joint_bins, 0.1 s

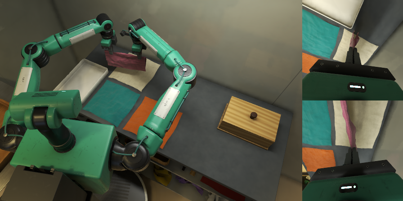R joints 104 25 -96 73 -79 93 -38, 700 -143 183, 1 0 -100, 100 -7 1, 2. L joints 102 11 -94 62 101 -93 -43, 714 29 183, 1 -1 -100, 100 -7 1, 2. Torso joints 525. Base. Camera -203 -361 1132, 54 9 -84, 16 -99 -1

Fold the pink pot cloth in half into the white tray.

128 127 129 130 126 125 123 5 129 135 128 139 127 130 138 5 128 128 128 128
